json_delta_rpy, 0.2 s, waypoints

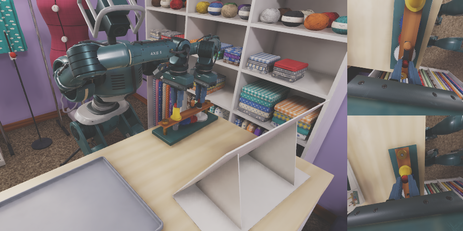R 402 -8 136, 1 0 -100, -100 6 -1, 17. L 421 131 110, -1 -2 -100, -98 21 0, 17. Base. Camera 843 -606 520, -52 69 -51, 78 62 4

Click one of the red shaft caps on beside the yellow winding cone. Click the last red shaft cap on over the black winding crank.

{"right": {"position": {"x": 0.1, "y": 0.0, "z": 2.0}, "rotation": {"roll": 0.0, "pitch": 0.3, "yaw": 0.0}, "grip": 0.00}, "left": {"position": {"x": 1.0, "y": -0.2, "z": 1.0}, "grip": 0.00}, "base": {"forward": 0.1, "left": 0.0, "turn_left": 0.0}}
